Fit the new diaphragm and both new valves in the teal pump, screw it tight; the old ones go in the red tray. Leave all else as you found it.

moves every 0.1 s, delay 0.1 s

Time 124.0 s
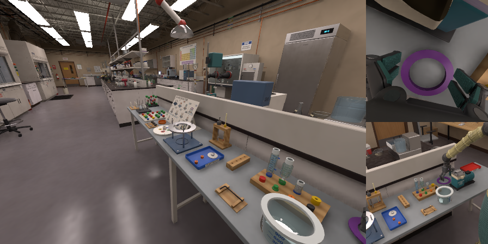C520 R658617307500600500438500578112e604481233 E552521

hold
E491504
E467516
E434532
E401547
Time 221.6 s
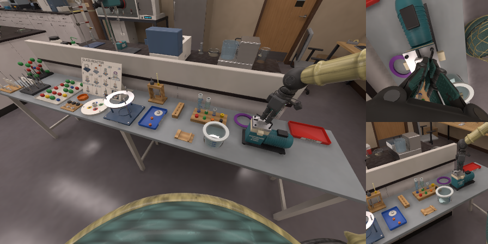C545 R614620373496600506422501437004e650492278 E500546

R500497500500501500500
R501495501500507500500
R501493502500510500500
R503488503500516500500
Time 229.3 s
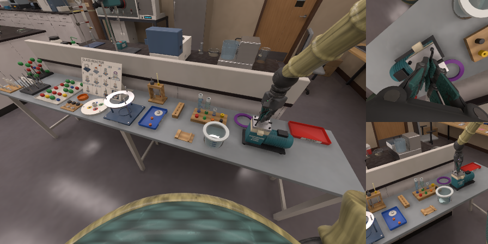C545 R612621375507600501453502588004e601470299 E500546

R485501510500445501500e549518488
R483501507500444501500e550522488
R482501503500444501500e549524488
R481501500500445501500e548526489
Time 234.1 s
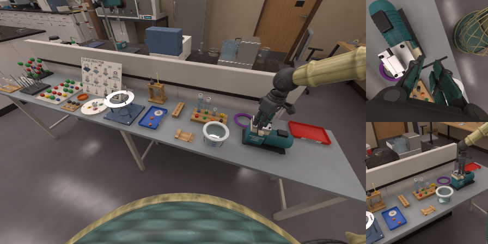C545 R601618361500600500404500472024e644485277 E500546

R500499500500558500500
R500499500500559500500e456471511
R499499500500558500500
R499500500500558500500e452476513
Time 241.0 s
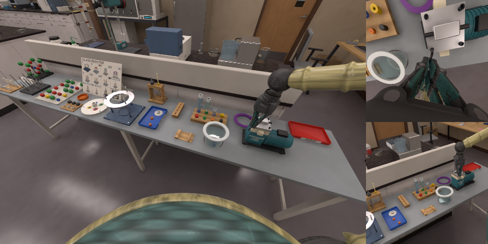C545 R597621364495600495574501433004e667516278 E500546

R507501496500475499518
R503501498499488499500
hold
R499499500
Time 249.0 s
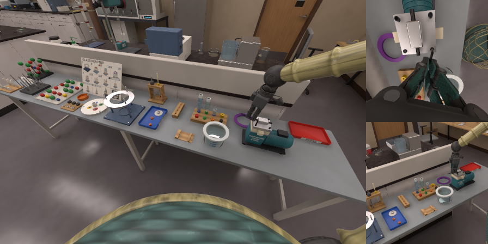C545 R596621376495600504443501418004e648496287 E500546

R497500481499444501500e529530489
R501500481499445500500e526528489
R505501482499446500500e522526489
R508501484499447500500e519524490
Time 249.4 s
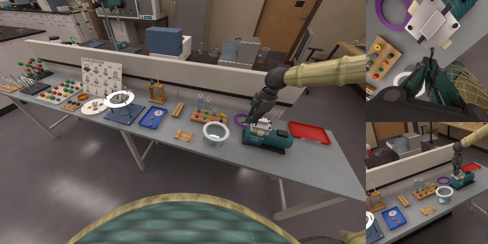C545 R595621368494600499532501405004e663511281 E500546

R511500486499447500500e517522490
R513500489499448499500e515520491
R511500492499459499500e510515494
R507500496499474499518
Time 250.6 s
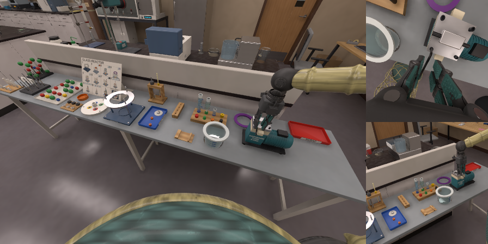C545 R601619362498600494595500470024e670520275 E500546

R496496498505535497500e496488494
R498498499502546498500e493487498
R499500500501551499500
R500500501500552500500e489481501
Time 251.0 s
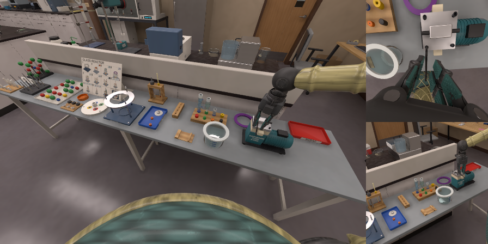C545 R600617361500600500570500429024e669515273 E500546

R499499500500553500500
R499499500500553500500e486479502
R499500500500553500500
R500500500500554500500e483477502
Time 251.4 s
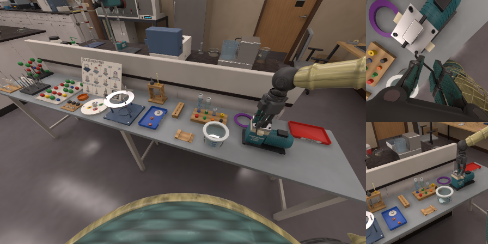C545 R600617361500600500499500400024e663506274 E500546

R500499500501555500500e481476502
R499499499501555500500
R499499499500555500500e474472505
R499499500500555500500
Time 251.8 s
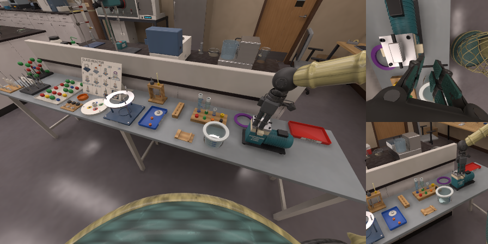C545 R600617361500600500426500433024e654495275 E500546

R500500500500555500500e467472508
R500500500500555500500e465472508
R499499500500556500500e462472509
R499499500500555500500
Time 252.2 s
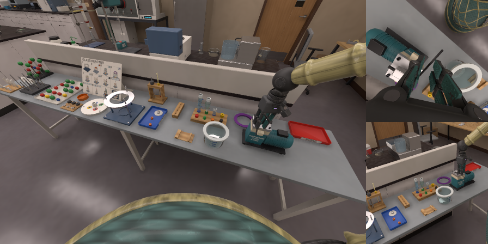C545 R600617361500600500400500509024e640482278 E500546

R499499500500555500500e456474511
R500499500500555500500e455477511
R500500500500555500500e454479512
R499500500500555500500e453482512
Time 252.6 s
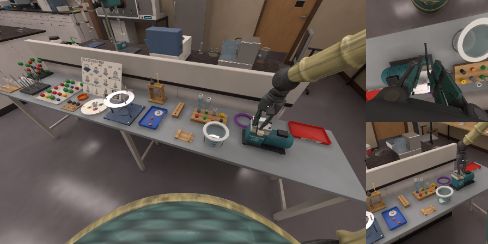C545 R600617361500600500440500580024e621471282 E500546

R499499500500555500500e453484512
R500499500500555499500e454487513
R500499499500555499500
R500500499500555500500
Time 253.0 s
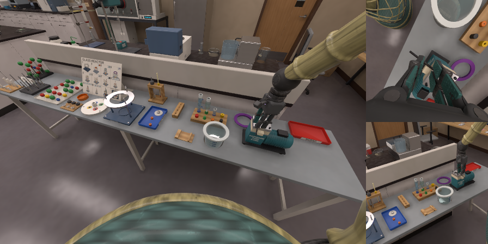C545 R600617361500600500528500596024e596463289 E500546

R499500500501555500500e457495513
R499500500501554500500
R500500500500554500500
R500500500500555500500e456502514
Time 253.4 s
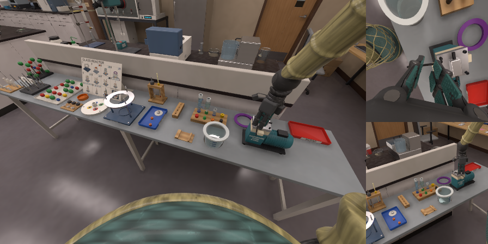C545 R600617361500600500585500553024e582462294 E500546

R499500500500550500500e454504514
R499499499500541500500e446508517
R499499500500530500500e447510517
R499500501500519499500e459511514
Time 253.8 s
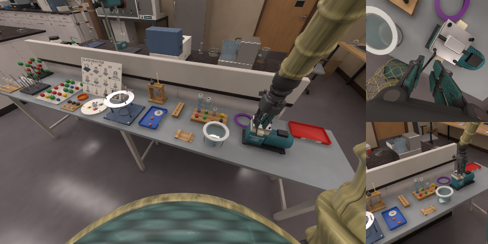C545 R600617361500600500598500482024e560463300 E500546

R500500500500510500500e474508509
R501500499500504500500
hold
hold
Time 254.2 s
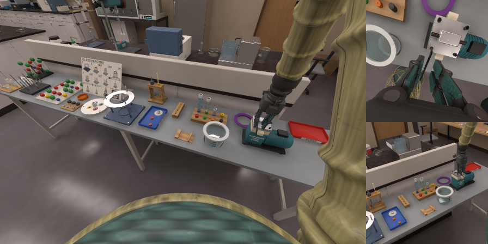C545 R600617361500600500593500463024e548467304 E500546

hold
R499503501500504500500e492505506
R498507501500508500500e483510511
R497508501500506500500e488509511
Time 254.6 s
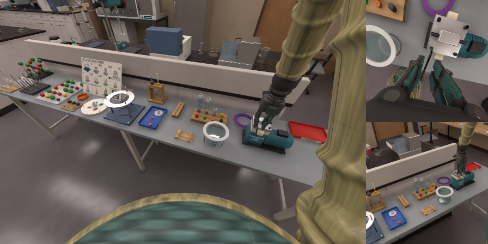C545 R600618362500600500592500461024e547467306 E500546

R498507501e497505507
R500505500
R500504499500500500476
hold
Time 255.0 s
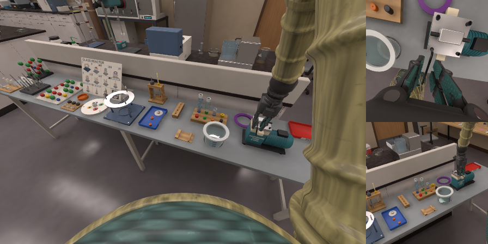C545 R599621362500600500590500456024e544470309 E500546

hold
hold
hold
hold
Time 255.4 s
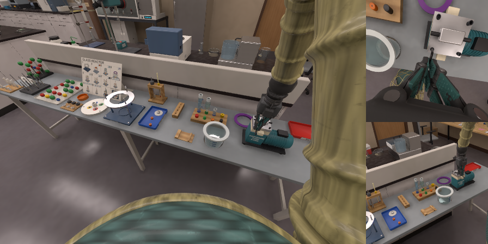C545 R599621362500600500590500456004e544470309 E500546

R501499500500496500500
R508499499496477501500
R516498499493456502500
R519499501495445501500
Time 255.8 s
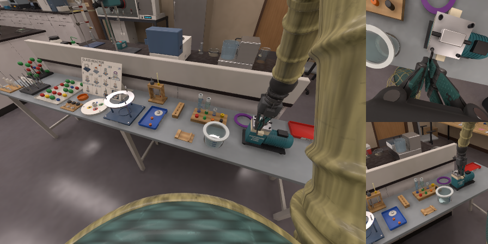C545 R602621361500600495598499478004e552470309 E500546

R519500504499443500500e547491489
R517500507501444499500e548492487
R516500510501444500500
R513500514501443500500
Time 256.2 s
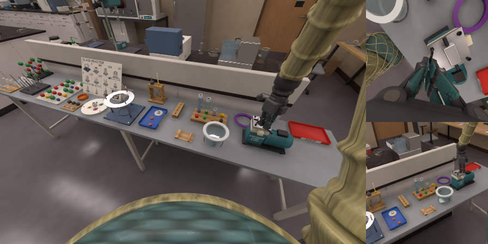C545 R608621363504600493587500549004e566467306 E500546

R510500516501443500500
R506500518501444500500e547502488
R502500519501444501500
R498501519501444502500
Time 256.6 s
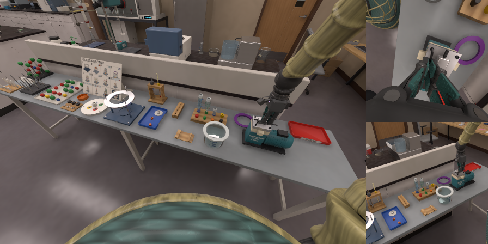C545 R613620369508600497521501598004e584467302 E500546

R494501518501444502500
R490500516501444501500e550511488
R487500514501444501500e551515488
R485501511500444501500e553518488
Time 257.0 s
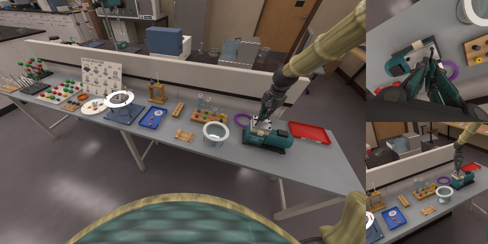C545 R611620377507600504441501581004e604470297 E500546

R483501508500444502500e553522488
R481501504500445502500e551524488
R481500500500445501500e550527488
R481500496500444501500e547529489
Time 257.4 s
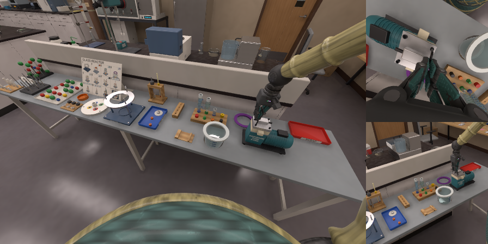C545 R605620380501600507400501510004e624479293 E500546

R483500494500447501500e542529490
R487500494500461500500e529522493
R492500495500477500500e517514496
R497499498e506505498
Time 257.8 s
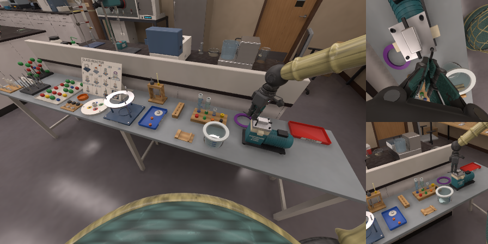C545 R598620379496600506420501440004e641489289 E500546

R500497500500501500500e500499499
R501495501500507500500e497496499
R502493502500509500500e494493498
R504488503500516500500e490488496
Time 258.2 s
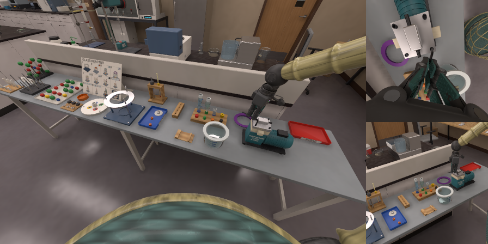C545 R598619378496600506422500437004e642490288 E500546

R506485504500525500500
R511489505500537500500
R516496506500547500500
R519499508500552500500e462478510
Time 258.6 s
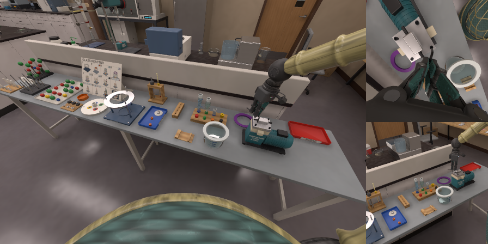C545 R601615380498600507405500470004e635483287 E500546

R521499507500553499500e461481513
R522499505500552499500e459483514
R521499504500553500500e458485515
R518500501500553500500e458488516
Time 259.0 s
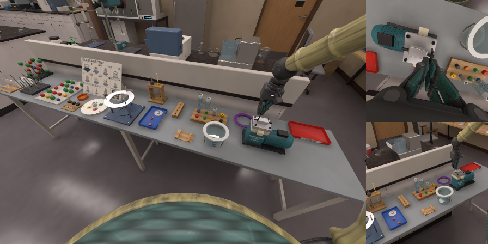C545 R610615383503600506411500546004e618475292 E500546

R516499500500552499500e459490517
R514499498500553499500e459493517
R511499496500553500500
R506500494500553500500
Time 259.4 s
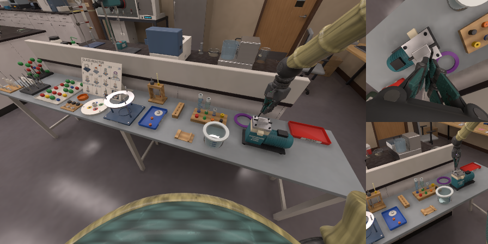C545 R617614383507600502472500596004e601470299 E500546

R502500492500553499500
R497499491500552499500e457499514
R493500489500552500500e461501513
R489506489500553500500e460504516
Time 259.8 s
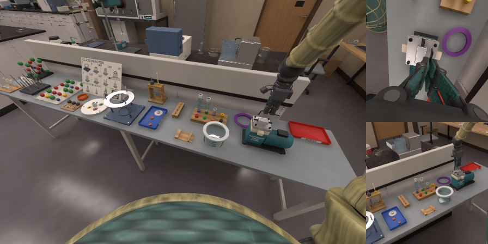C545 R619614380506600497549500587004e583469306 E500546

R486511491500553500500
R484512493500552500500
R483509496500551500500
R485504498500544500500e467510512
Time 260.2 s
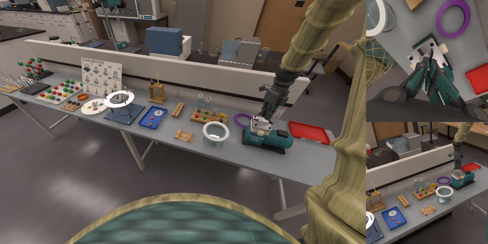C545 R613618376502600493596500526004e565472313 E500546

R489501500500534500500
R493500500500523500500
R496500501500514500500
R497500501500507500500
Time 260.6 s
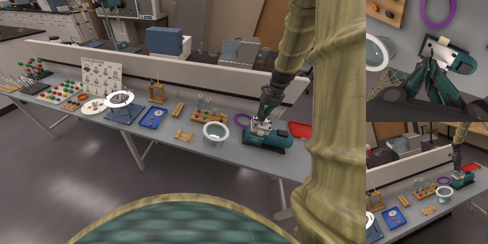C545 R608620376498600493596500471004e552476318 E500546

hold
hold
hold
hold
hold
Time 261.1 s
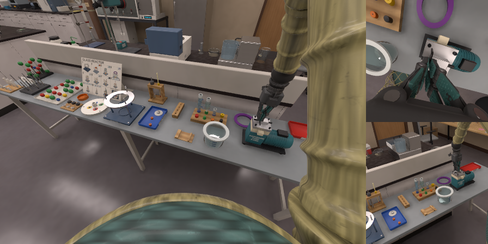C545 R608620376498600493595500468004e551476318 E500546

hold
R497498504497502502500
R495497508495504503500
R496499508496503502500
R498501504
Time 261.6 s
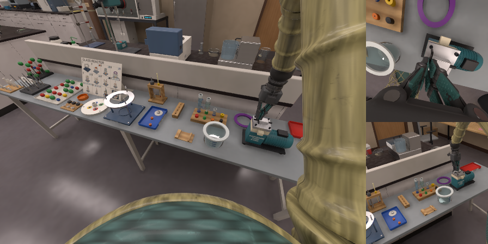C545 R606619378495599489593501464004e551478320 E500546

hold
hold
R499500500
hold
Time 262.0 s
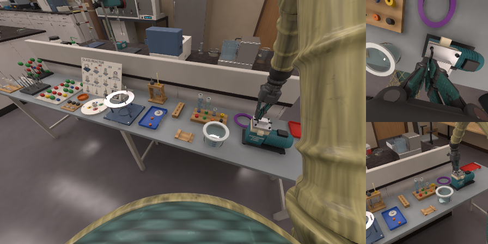C545 R606619379495599489593501464004e550479321 E500546

hold
R500501499500499500500
R500503499500498500500
R500503499500498500500
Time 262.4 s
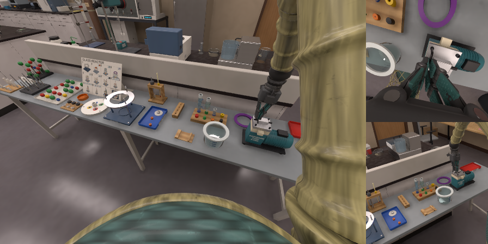C545 R606620379495599488594501465004e551479321 E500546

R500502499500497500500
R500502499499496501500
R501503500499496501500
hold
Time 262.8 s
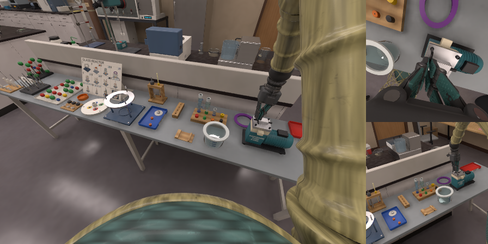C545 R607620379495599489595501469004e552479321 E500546

hold
hold
R498499500500501500500
R498499500500503500500
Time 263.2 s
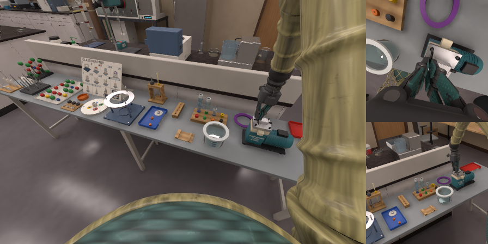C545 R607621379495599488595501470004e552480322 E500546

R499499501
R500499502
R500499502
hold
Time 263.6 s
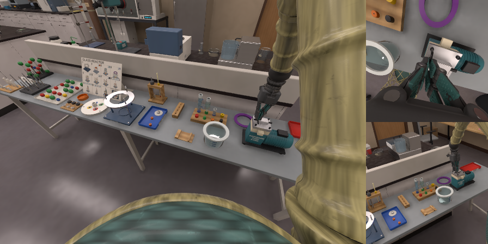C545 R607621379495599487595501468004e552480322 E500546

hold
R499500501
R500501499501496500500
R506501498501477500500
R513501498500457500500e529491492
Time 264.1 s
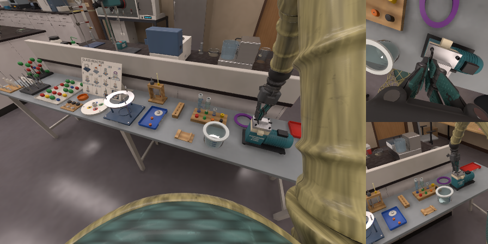C545 R607621379496599488596501474004e552480322 E500546

R516501501500447501500
R516501504500444501500
R515501508500444500500
R513501511500444500500e538495489
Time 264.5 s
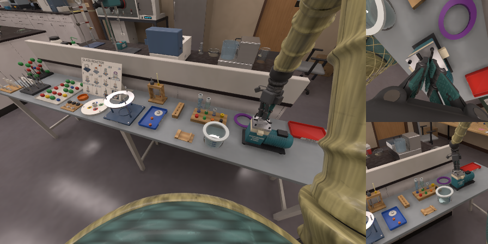C545 R614621380505599488587501549004e564476318 E500546

R510501514500444500500e542496488
R507501515501444501500
R504501517501444502500
R500501517500444501500
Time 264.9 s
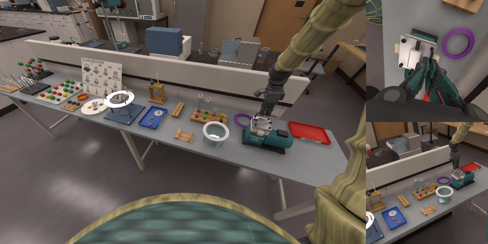C545 R618621385513599495523501597004e580474313 E500546

R496501517500445501500e548504486
R493501516501445502500
R490501514501444502500
R487501512500444502500
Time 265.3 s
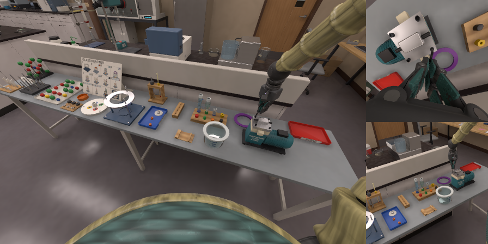C545 R617621393512599506444502583004e598476308 E500546

R484501510500444502500e559519483
R483501506500445502500e562524482
R482501502500445502500e560527483
R482501499500445502500e556531485
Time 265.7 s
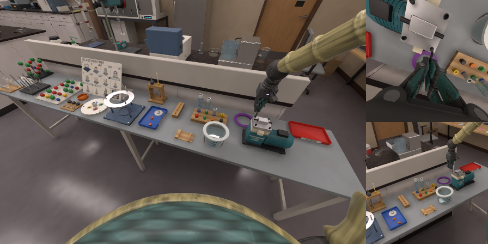C545 R610621396504599512401502515004e620482302 E500546

R482501496500444502500e554534485
R483501492500444502500e550536486
R485501489501445502500e545537486
R488501487500445502500e541537487
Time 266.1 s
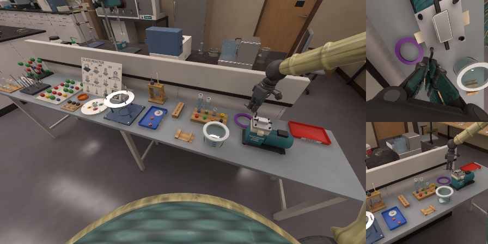C545 R603621394494599510422501437004e641495296 E500546

R491501485500445502500e537537489
R494501484500445502500e531534491
R497501483500445501500e526531492
R500501483500444501500e522528493
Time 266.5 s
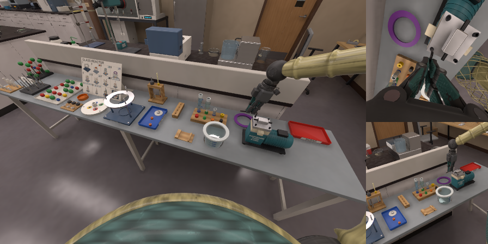C545 R600620388488599502493501400004e655508291 E500546

R504500484499445501500e518525494
R507500485499446501500e515522495
R510500487499447501500e512518496
R511501490499449501500e510515497
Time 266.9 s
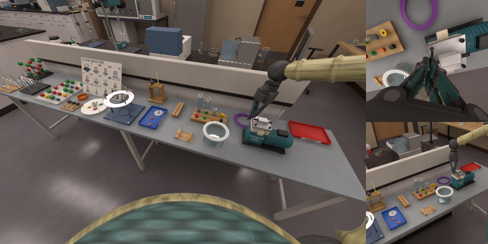C545 R603620381490599492567501426004e663519288 E500546

R509501493500460500500e506511499
R506501496500474500500e503506500
R502501498499487500500e501503501
hold
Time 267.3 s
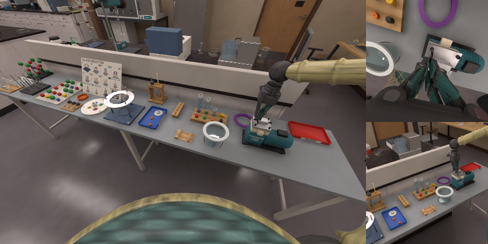C545 R607620379495599488595501469004e666523287 E500546

hold
R499499500500500500500
hold
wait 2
R499500500500500500518
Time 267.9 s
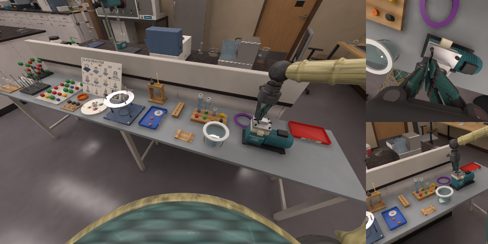C545 R607620379495599488596501470004e666523287 E500546

hold
R499501500
hold
hold
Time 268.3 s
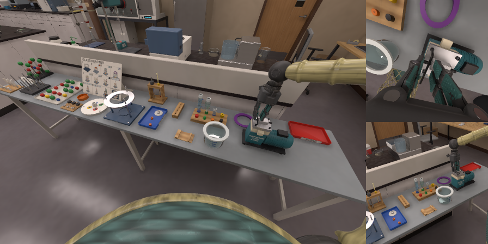C545 R607621379495599488596501470024e666523288 E500546

R499496499
R499491499
R499490498504508498500
R498493497510520495500
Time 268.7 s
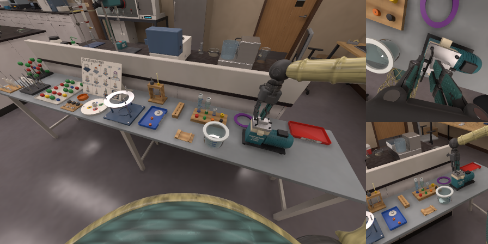C545 R607619379496599488595501469024e666523287 E500546

R498496496510533494500e502490485
R498498498505545496500e497488494
R499500500501551499500
R499501501500553500500
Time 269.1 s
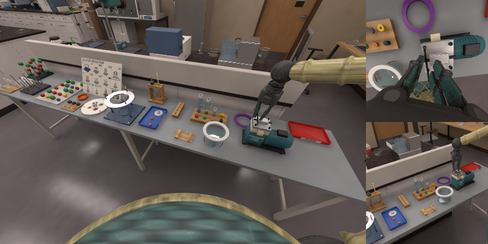C545 R606617378500600500565500424024e667519282 E500546

R500499499500554500500e489483502
R499498499500554500500
R499499500500553500500e487481502
R499500500499554500500
